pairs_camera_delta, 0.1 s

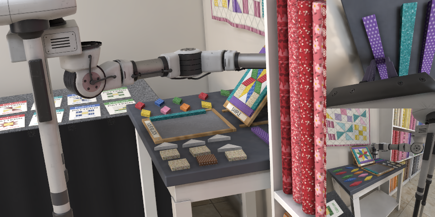R 456 61 1770, 9 95 28, -95 17 -25, 27. Base. Camera 619, -9 -96 -28

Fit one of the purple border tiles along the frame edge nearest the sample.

position x=-1 y=-6 z=-2 grip=-4 | base forward=+0 left=+0 turn_left=+0.0
